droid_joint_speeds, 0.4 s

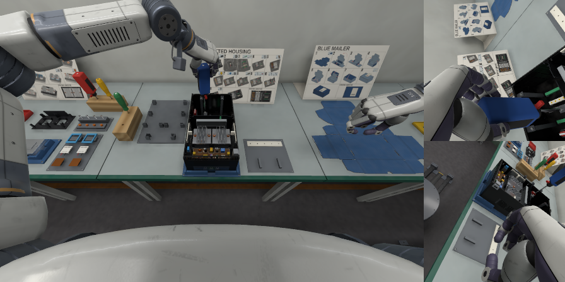R joints 97 91 -86 100 127 -90 -73, 390 -430 276, 0 0 -100, 8 100 0, 9, tips 17 30 107, 18 64 108, 6 44 74, -10 40 66, -21 39 60. L joints 107 31 -97 92 92 -50 -20, 626 27 327, 42 11 -90, -23 97 1, 36, tips 15 -20 124, 21 -71 126, 4 -70 125, -12 -70 122, -28 -66 109. Torso joints 675. Base. Head 0 54. Camera 123 0 611, 58 0 -81, 0 -100 0

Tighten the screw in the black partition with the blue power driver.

[0.00, 0.00, 0.00, 0.00, 0.00, 0.00, 0.00, 0.90, 0.000, 0.000, 0.000, 0.000, 0.000, 0.000, 0.000, 0.000, 0.000, 0.000, 0.000, 0.000, 0.000, 0.000, 0.000, -0.01, 0.00, -0.01, 0.01, -0.02, 0.01, 0.01, 0.79, 0.000, 0.000, 0.000, 0.000, 0.000, 0.000, 0.000, 0.000, 0.000, 0.000, 0.000, 0.000, 0.000, 0.000, 0.000, 0.000, 0.000, 0.000, 0.000, 0.00, 0.00]
